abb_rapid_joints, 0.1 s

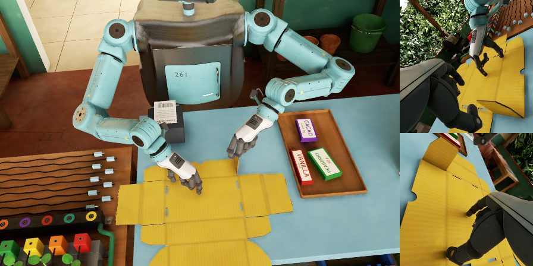R joints 66 24 -50 97 59 -76 -3, 551 -50 876, 1 0 -100, 55 84 1, 51, tips 17 3 123, 15 94 125, 6 43 74. L joints 71 53 -56 122 66 -55 16, 513 119 954, 19 -21 -96, -64 71 -28, 29, tips 16 -16 107, 16 -77 107, 6 -43 74. Torso joints 226. Base. Camera 1199 -13 1796, -68 2 -73, 7 100 -4
T_ROB_R: MoveAbsJ [65.5,24.1,-49.8,96.7,58.9,-76.1,-3.0], vmax, fine, tool0;
T_ROB_R: g_MoveTo 50.8;
T_ROB_R: Set_thumb [16.9,2.8,122.7];
T_ROB_R: Set_index [15.2,93.7,125.0];
T_ROB_R: Set_middle [6.0,43.5,74.1];
T_ROB_L: MoveAbsJ [71.0,52.9,-55.7,122.0,65.6,-55.3,16.3], vmax, fine, tool0;
T_ROB_L: g_MoveTo 29.0;
T_ROB_L: Set_thumb [16.3,-16.2,106.8];
T_ROB_L: Set_index [16.3,-77.0,107.5];
T_ROB_L: Set_middle [6.2,-43.3,74.2];
Set_torso [226.2];
Set_base [0.0,0.0,0.0];

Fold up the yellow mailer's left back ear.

T_ROB_R: MoveAbsJ [63.6,24.8,-50.3,96.2,58.2,-74.5,-3.9], vmax, fine, tool0;
T_ROB_R: g_MoveTo 49.4;
T_ROB_R: Set_thumb [19.9,1.8,122.7];
T_ROB_R: Set_index [15.3,87.7,126.0];
T_ROB_L: MoveAbsJ [71.2,52.5,-55.7,121.4,65.9,-55.6,16.0], vmax, fine, tool0;
T_ROB_L: g_MoveTo 29.1;
T_ROB_L: Set_thumb [16.1,-16.8,106.8];
T_ROB_L: Set_index [16.3,-76.6,107.5];
T_ROB_L: Set_middle [6.2,-43.3,74.5];
Set_torso [225.0];
